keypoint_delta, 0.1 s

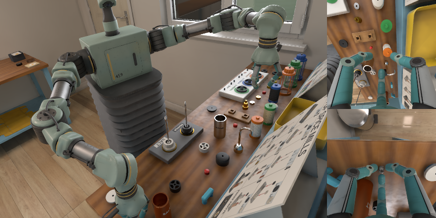R -159 660 367, 0 100 -1, -32 1 95, 22, tips 0 -19 147, 17 9 147, -16 10 147. L 341 444 773, 0 100 0, 93 0 -36, 47, tips 0 32 147, 27 -16 147, -28 -16 147. Base. Camera 680, -6 56 82, 99 11 0

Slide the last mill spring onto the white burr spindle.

R500500500497500506502500493t500505500i495498500m504497500 L500500500504500498496500501t500500500i500500500m500500500 B500500500
